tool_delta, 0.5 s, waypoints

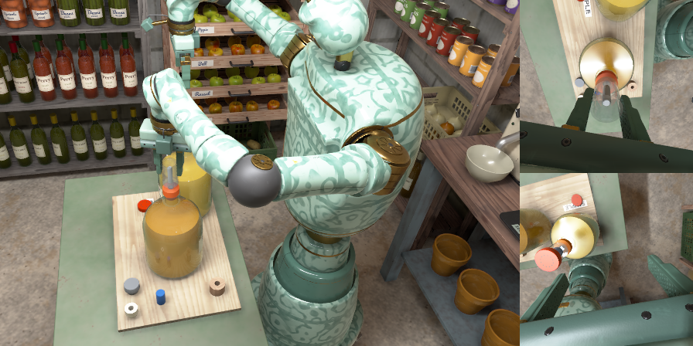R -155 653 1140, 0 100 0, -27 0 96, 110. L -148 725 825, 0 100 0, 100 0 -7, 36. Base. Camera 1068, 6 66 75, 100 -8 0

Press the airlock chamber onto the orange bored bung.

R503500501500500500500 L500500504499500500488 B500500500
